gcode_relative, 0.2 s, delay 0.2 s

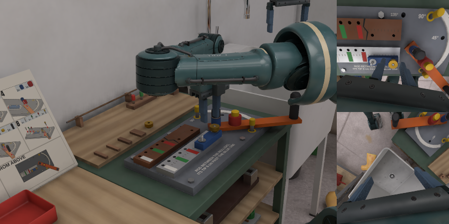R 480 1 265, 0 0 -100, 0 100 0, 110. L 286 342 84, 1 -1 -100, 42 -91 1, 38. Base. Camera -681 700 581, 88 -21 -42, -26 -97 -5

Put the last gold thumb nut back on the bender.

T2 G91 G1 X34.7 Y28.7 Z-6.0 A-0.1 B-0.1 C20.1 S37.8
